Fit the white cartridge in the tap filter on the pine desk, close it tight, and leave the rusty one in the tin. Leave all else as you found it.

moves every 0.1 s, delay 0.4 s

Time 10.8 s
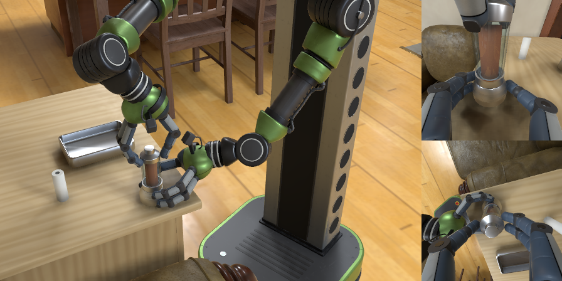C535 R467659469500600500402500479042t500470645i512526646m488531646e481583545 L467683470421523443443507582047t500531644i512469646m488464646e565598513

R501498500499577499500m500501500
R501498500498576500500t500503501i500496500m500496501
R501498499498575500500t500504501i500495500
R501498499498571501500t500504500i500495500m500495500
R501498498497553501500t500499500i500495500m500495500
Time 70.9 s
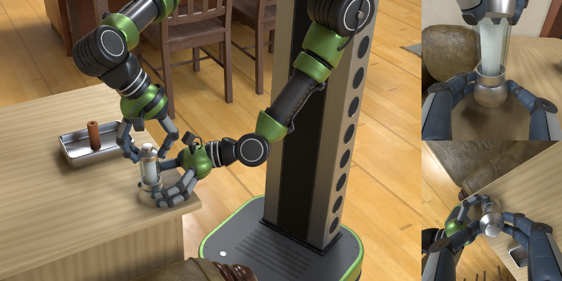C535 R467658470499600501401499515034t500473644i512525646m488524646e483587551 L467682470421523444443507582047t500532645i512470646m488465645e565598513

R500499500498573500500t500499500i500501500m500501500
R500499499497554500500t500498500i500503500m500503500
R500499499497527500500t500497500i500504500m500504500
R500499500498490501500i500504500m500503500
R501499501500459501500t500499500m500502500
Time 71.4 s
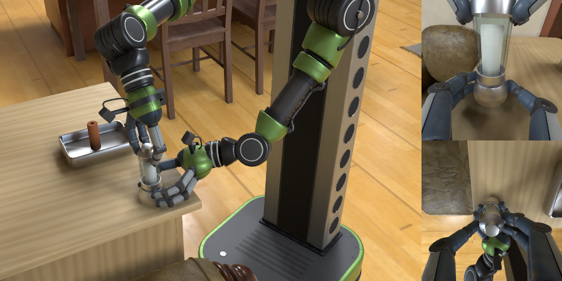C535 R467658470500600502463498593036t500472645i512525646m488524646e490596566 L467682470421523444444507582047t500532645i512471646m488465645e565598513

R501499501500438501500i500503500m500502500
R502498500499428500500t500499500m500503500
R502498500499425499500
R502498500499424499500
R502498501500423499500
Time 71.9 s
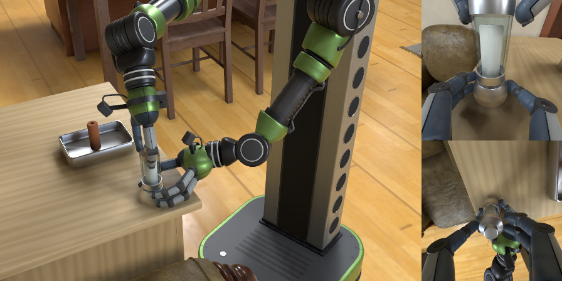C535 R467658470499600501454499589043t500469645i512530646m488528646e490595566 L467683470421523444443507582047t500532645i512470646m488465645e565598513

R501498501500423499500t500503501i500496500m500497501
R501498502501423499500t500504501i500495500m500496501
R502498502501427498500t500499500
R502498502501447498500i500495500m500495500
R502498502501473499500t500504499i500499500m500498499
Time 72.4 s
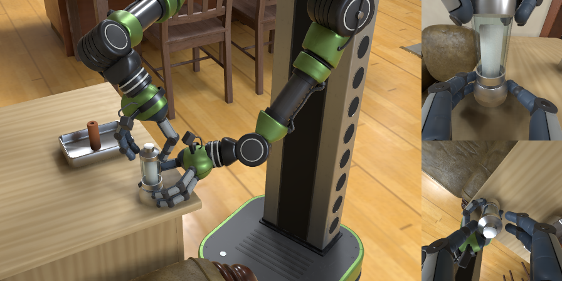C535 R467658470498600499400498506045t500468645i512530646m488530646e483587550 L467683470421523444443507582047t500532645i512470646m488465645e565598513

R502498501501510500500t500509498i500497499m500496498
R501499501501541500500t500512497i500495498m500494498
R500499501500562500500t500500501i500499500m500500501
R500499501500572499500t500502500i500496499m500498500
R500499501500575499500t500506499i500493499m500495499
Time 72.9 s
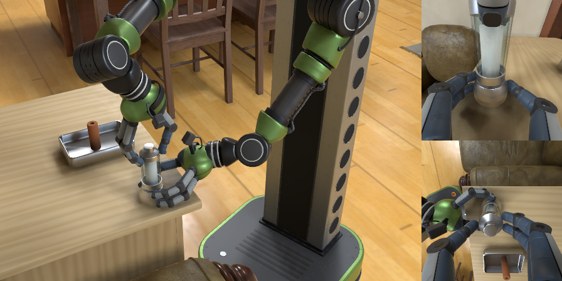C535 R467658470500600499415500447036t500471645i512525646m488525646e481579540 L467683470421523444443507582047t500532645i512470646m488465645e565598513

R501499500499576499500t500509498m500494499
R501499500499577499500t500510498m500494499
R501499500499577499500t500507498i500495499m500496499
R500499500499577499500t500502500i500498500m500499500
R500499500498573500500t500499500i500501500m500501500
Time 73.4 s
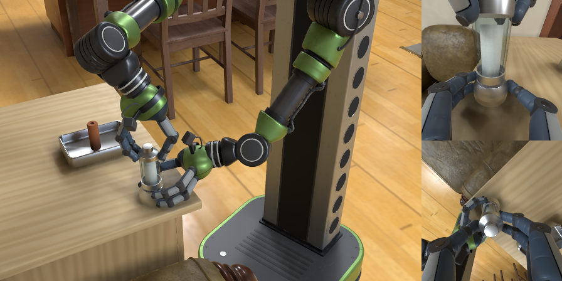C535 R467658470499600501406499535034t500472645i512523646m488522646e484589555 L467682470421523444443507582047t500532645i512470646m488465645e565598513

R500499499497553500500t500497500i500502500m500503500
R501499499497531500500t500497500i500504500m500504500
R501499499498513500500t500496500i500504500m500504500
Rt500499500
Ri500502500
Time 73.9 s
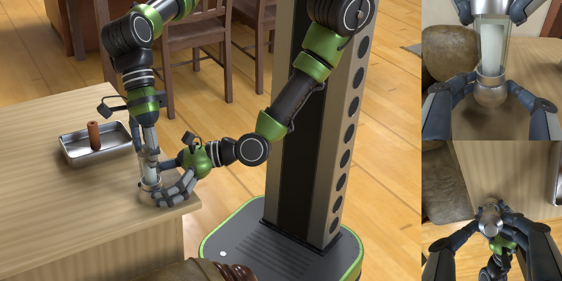C535 R466658470500600501478499598037t500470645i512524646m488524646e492596568 L467682470421523444443507582047t500532645i512470646m488465645e565598513

Rm500500499
R501499501500496500500
R501499502500477500500
R502500502501454500500
R502500501500437501500i500502500m500502501
R502499499499428500500m500503501
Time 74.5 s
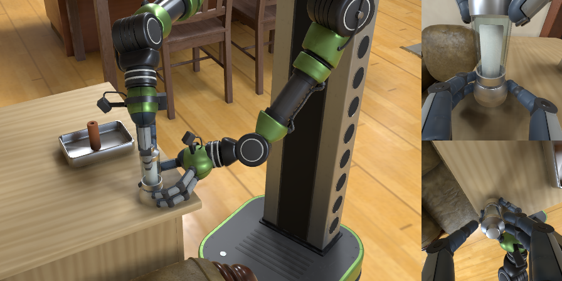C535 R466658469500600500489500599043t500468645i512528646m488528646e492597569 L467683470421523444443507582047t500532645i512470646m488465645e565598513

R502498499499425499500i500502500
R502498500499423499500t500499500i500502500
R502498500500423499500m500501500
R502498501500423499500t500504500i500496500m500496500
R502498501501423499500m500495500
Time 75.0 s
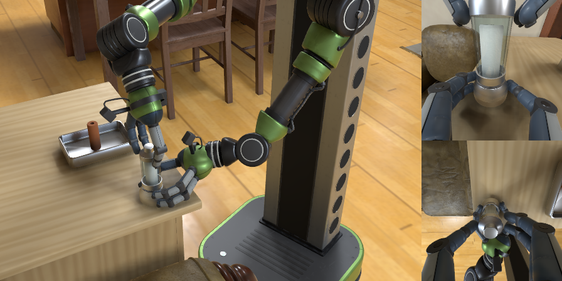C535 R467658470499600501430498571045t500468645i512530646m488530646e487593560 L467683470421523444443507582047t500532645i512470646m488465645e565598513

R502497502501427498500i500495500
R502497502502447498500t500499500i500495500m500496500
R502497503501473499500t500502500i500499500m500499500
R502498502501510500500t500506499i500498499m500498499
R501499501500541500500t500511498i500495499m500494499
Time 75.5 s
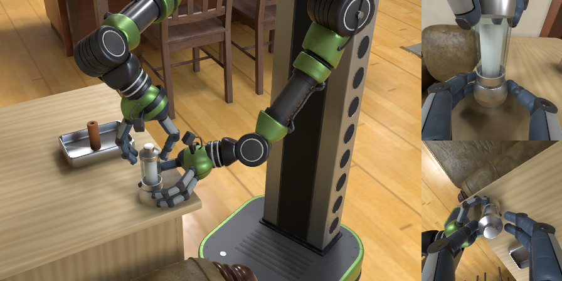C535 R467658470499600499403498475040t500470645i512528646m488527646e481582543 L467683470421523444443507582047t500532645i512470646m488465645e565598513

R500499500500562500500i500493498m500493498
R500499500500572499500t500509498i500493499m500492499
R501499500500575499500t500509498
R501499500499576499500
R501499500499577499500m500493498
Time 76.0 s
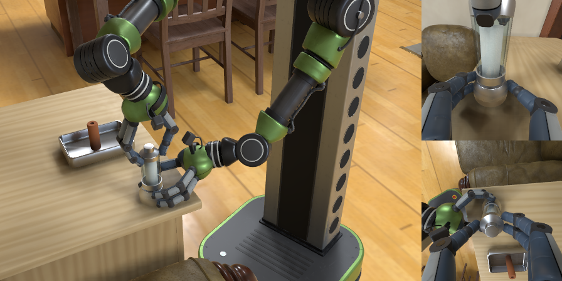C535 R467658470499600500406499466034t500473645i512525646m488525646e481583544 L467683470421523444443507582047t500532645i512470646m488465645e565598513

R501499500499577499500t500507499i500495499m500495499
R500499500499577499500t500502500i500498500m500498500
R501499500498573500500t500499500i500501500m500501500
R501499499497553500500t500498500i500502500m500502500
R501499499497527500500t500497500i500504500m500503500
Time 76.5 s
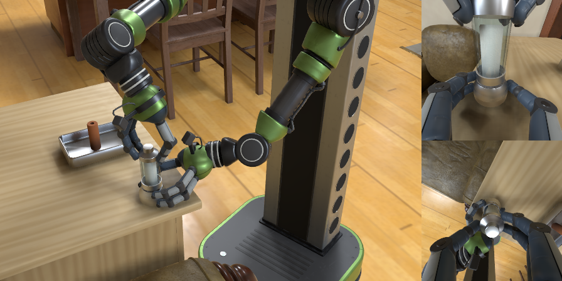C535 R467658469499600501422499562034t500473645i512524646m488524646e487593561 L467682470421523444444507582047t500532645i512470646m488465645e565598513

R501499500498490500500t500496500i500505500m500504500
R501499501500459500500t500497500i500505500m500505500
R502500501500438500500t500498500i500504500
R502499500499428500500
R502499500499424499500m500501500
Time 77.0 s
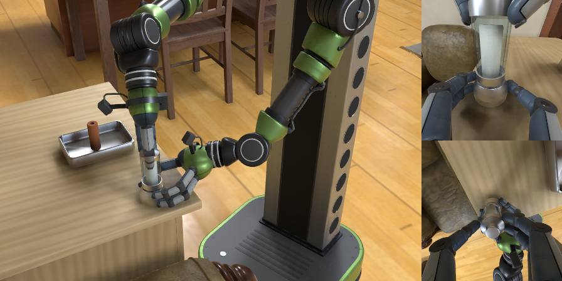C535 R467658469500600500485500599040t500470645i512527647m488528647e492597568 L467683470421523444444507582047t500532645i512470646m488465645e565598513

R502498501499423499500
R502498501500423499500
R502498502500423499500t500504500i500496500m500495500
R502498502501423499500t500505500i500495500m500494500
R502498502501427498500t500505500i500495500
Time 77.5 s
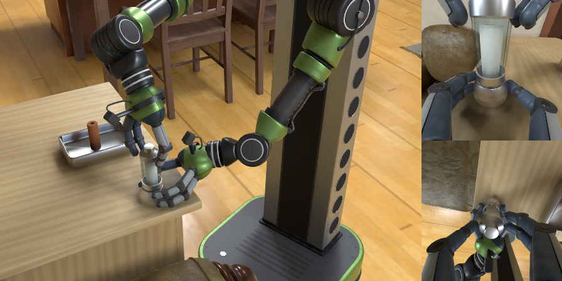C535 R467658470499600500416499555046t500468645i512531647m488532647e485591557 L467683470421523444443507582047t500532645i512470646m488465645e565598513

R502497503502447498500t500499500i500495500m500495500
R501497503502473499500t500502499i500499499m500498499
R501498502501510500500t500506498i500497499m500497499
R501499501500541500500t500511497i500494498m500493498
R501499500500562500500t500511498
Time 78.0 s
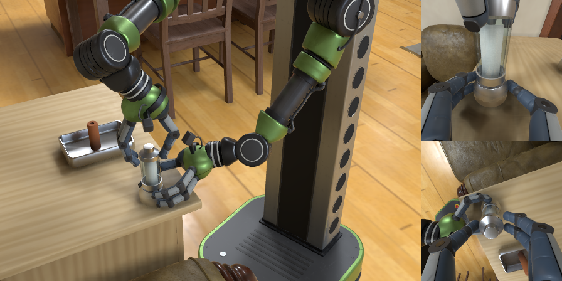C535 R467658470499600499410499457038t500471646i512527647m488527647e481580540 L467683470421523444443507582047t500532645i512470646m488465645e565598513

R501499500500572499500t500509498i500494499m500493498
R501499500500575499500i500494499
R501499500499576499500
R501499500499576499500
R500499501499577499500t500506499i500495499m500495499
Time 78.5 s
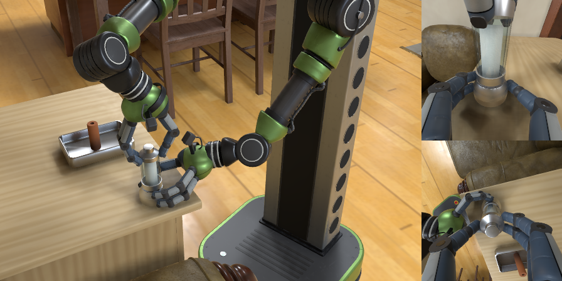C535 R467658470499600500401499485034t500474645i512525646m488524646e482585547 L467682470421523444443507582047t500532645i512470646m488465645e565598513

R500499501499577499500t500502500i500498500m500498500
R500499500498573499500t500499500i500501500m500501500
R501498499497553500500t500498500i500502500m500502500
R501498499497527500500t500497500i500504500m500504500
R501499500499490500500t500497500i500505500m500504500
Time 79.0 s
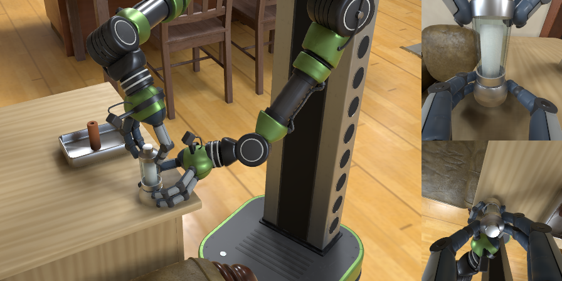C535 R467658469499600502437498577034t500473645i512525646m488524646e489595564 L467682470421523444444507582047t500532645i512470646m488465645e565598513

R502499501500459500500
R502500501500438500500m500503500
R502499500499428500500t500499500i500502500
R502499500499425499500t500499500
R502498500499423499500
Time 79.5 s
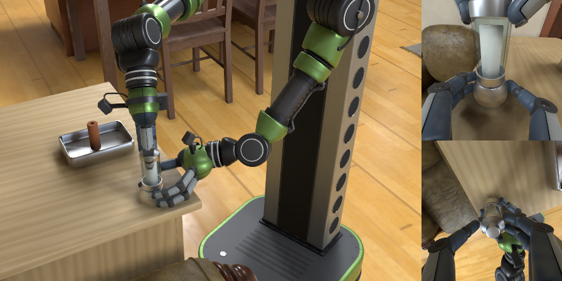C535 R467658469500600500477500597042t500470645i512529646m488529647e491596567 L467683470421523444443507582047t500532645i512470646m488465645e565598513

R502498501500423499500t500499500
R502498501500423499500t500503500i500496500m500496500
R502498502501423498500t500504500m500495500
R502497502501427498500i500496500m500495500
R502497503502446498500t500499500i500496500m500495500
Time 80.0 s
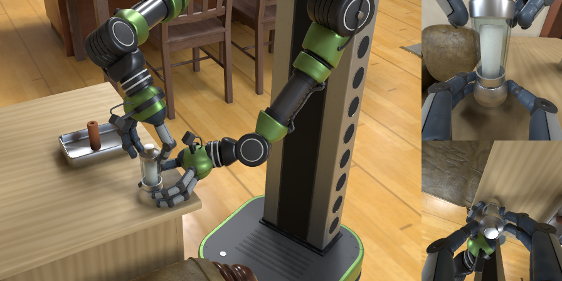C535 R467658470498600500407498536046t500468645i512531646m488531647e484589553 L467683470421523444443507582047t500532645i512470646m488465645e565598513

Rt500501500i500500501m500499500
Rt500504499i500498499m500498499
Rt500509498i500495499m500495499
Rt500511497i500493498m500493498
Rt500509498
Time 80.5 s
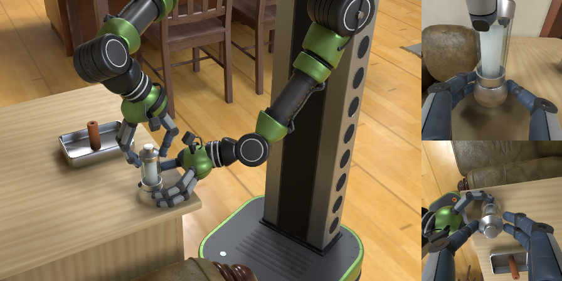C535 R467658470500600499415500447039t500470645i512526646m488525647e481578539 L467683470421523444443507582047t500532645i512470646m488465645e565598513

R500499501500504500500i500494498m500493498
R500499501499523501500i500493499 Lt500466488i500527491m500528492
R500499500499545501500
R501499501500563500500i500494499
R501499501500572499500
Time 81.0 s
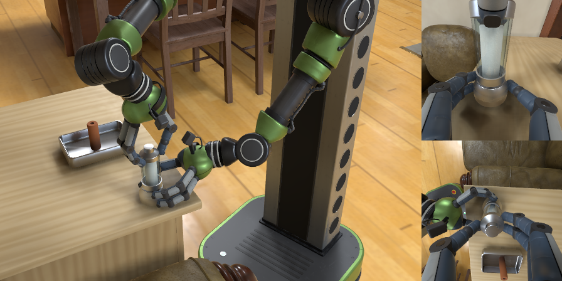C535 R467658470501600500418501442034t500474644i512525646m488524646e481577538 L467683470421523443443507582047t500532645i512470646m488465645e565598513

R501499501500576499500
R501499501499577499500
R501499500499577499500
R501499500499577499500t500506499i500496499m500495499
R501499500498577500500t500502500i500499500m500498500
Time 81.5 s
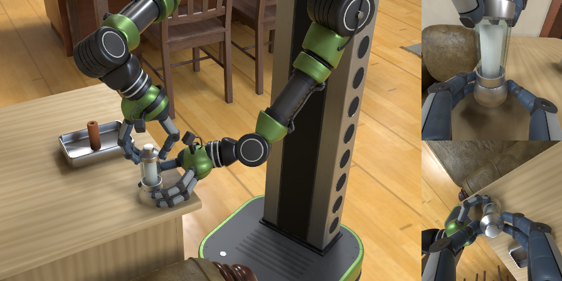C535 R467658470499600501401499515034t500474645i512524646m488524646e483587551 L467683470421523444444507582047t500532645i512470646m488465645e565598513

R501499500498573500500t500499500i500501500m500501500
R501499500497554500500t500498500i500502500m500502500
R501499499497527500500t500497500i500504500m500504500
R501499500499490500500t500497500i500504500m500504500
R501499501500459501500
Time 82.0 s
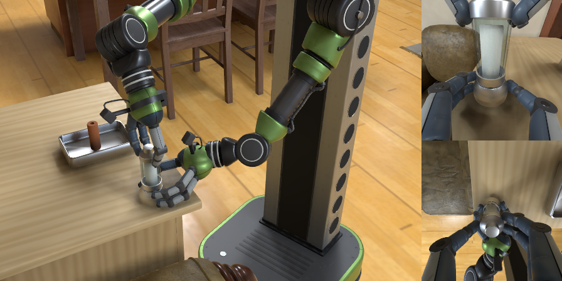C535 R467658470500600502462498593035t500472645i512525646m488525646e491596566 L467683470421523444444507582047t500532645i512470646m488465645e565598513

R501499501500439501500i500503500m500503500
R501499500499429500500i500503500
R502498500499425499500t500499500
R502498500499423498500m500501500
R502498501500423498500
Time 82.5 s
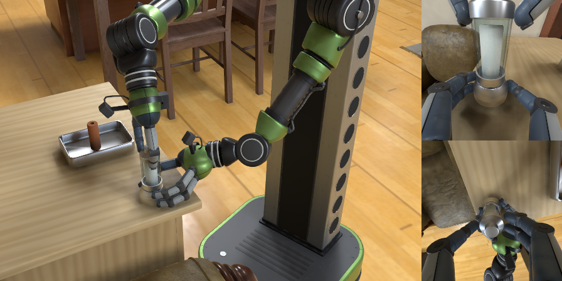C535 R467658470499600501454498589043t500469645i512529646m488529646e490595566 L467683470421523444443507582047t500532645i512470646m488465645e565598513

R502498501500423498500t500503500i500496500m500496500
R502498502500423499500t500504500i500495500m500495500
R502498502501427499500
R502497503501446499500t500504500i500495500m500495500
R502497502502473499500t500501500i500499500m500499500
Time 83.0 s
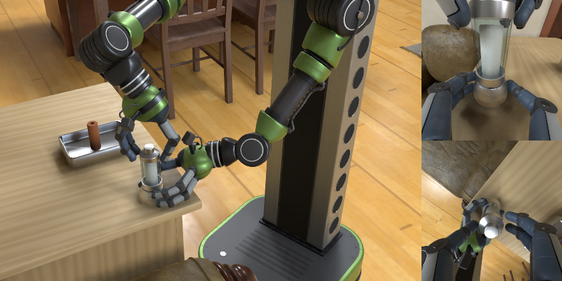C535 R467659470499600499400499506045t500469645i512531646m488530646e483587550 L467683470421523444443507582047t500532645i512470646m488465645e565598513

R501498501501510499500t500504499i500498499m500498499
R501499501501541500500t500507498i500495498m500495498
R500499501500562500500t500508498
R501499501500572500500t500509498i500494499m500494499
R501499501500575499500
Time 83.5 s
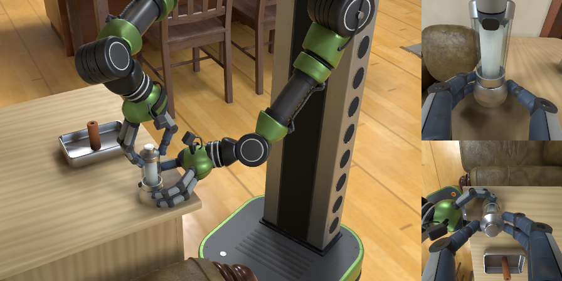C535 R468658470500600500415500447037t500472645i512526646m488526646e481579540 L467683470421523444443507582047t500532645i512470646m488465645e565598513

R501499500499576499500i500494499m500494499
R501499500499577499500
R500499500499577499500t500506499i500495499m500496499
R500499500498577500500t500502500i500499500m500499500
R500499500498573500500t500499500i500501500m500501500
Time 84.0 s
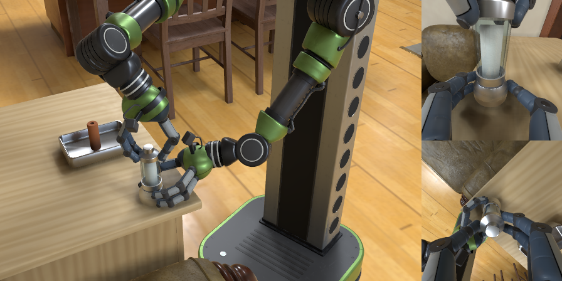C535 R467658470499600501406499535034t500474644i512525646m488524646e484590555 L467683470421523444443507582047t500532645i512470646m488465645e565598513

R500498499497553500500t500498500i500503500m500502500
R501498499497527500500t500497500i500504500m500504500
R501499500499490500500i500504500
R501499501500459501500
R501500501500438501500t500499500i500502500m500503500
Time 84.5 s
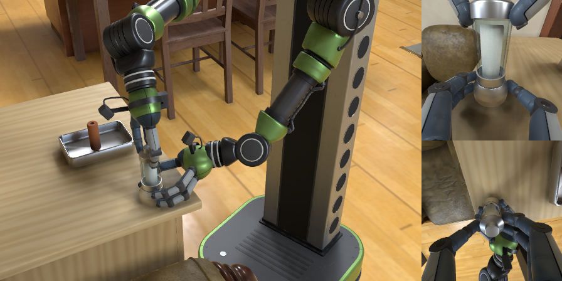C535 R467658470500600501478499597037t500472645i512526646m488526646e492596568 L467683470421523444443507582047t500532645i512470646m488465645e565598513

R501499500499428500500t500498500i500502500
R502499500499425499500
R502498500499424498500
R502498501500423498500m500501500
R502498501500423499500t500503501i500497501m500496501
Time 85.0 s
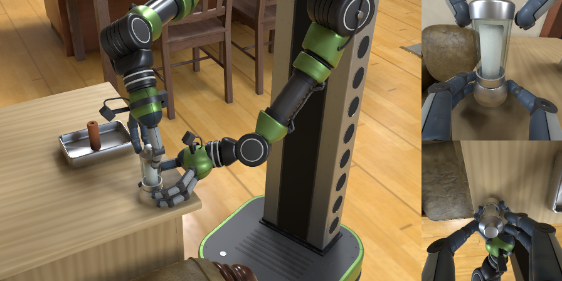C535 R467659470499600501437498578044t500469645i512530646m488530646e489594563 L467683470421523444443507582047t500532645i512470646m488465645e565598513

R502498502501423499500t500504501i500496501
R502498502501427499500i500496500m500495500
R502497503502446499500t500501500i500495500m500495500
R502497503501473499500t500503499i500498499m500498499
R502498502501510499500t500506498i500496499m500496499
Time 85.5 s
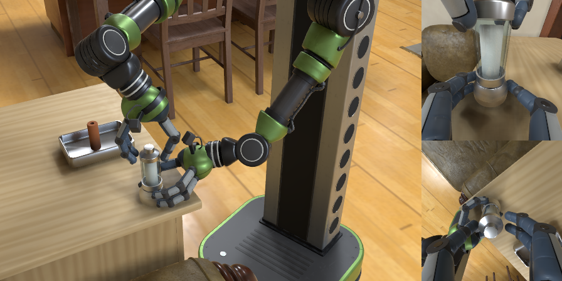C535 R467659470499600499401498485042t500470646i512529647m488528647e482584547 L467683470421523444443507582047t500532645i512470646m488465645e565598513

R501499501500541500500t500510497i500495498m500494498
R500499500500562500500i500494498
R501499501500572499500t500509498i500493498m500492498
R501498501500575499500
R501498501499577499500i500494499
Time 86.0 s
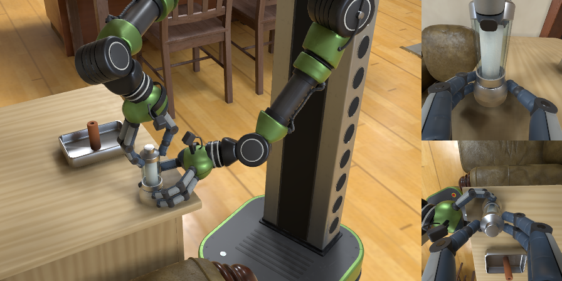C535 R468658470500600500409500458035t500473645i512525646m488525646e481581542 L467683470421523444443507582047t500532645i512470646m488465645e565598513

R501498500499577499500m500493498
R500498500499577499500t500507499i500496499m500495499
R500499500498577499500t500502500i500499500m500498500
R500498500498573500500t500499500i500501500m500501500
R500498499497554500500t500498500i500503500m500502500
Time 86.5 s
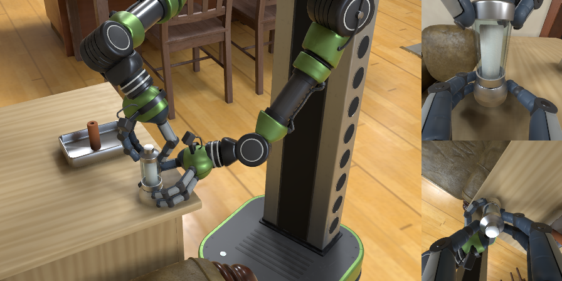C535 R467659470499600501415499553034t500473645i512524646m488524646e486592558 L467683470421523444444507582047t500532645i512470646m488465645e565598513

Rt500497500i500504500m500504500
R501499499498514501500t500497500i500504500m500504500
hold
Rt500499500
Ri500502500m500502500
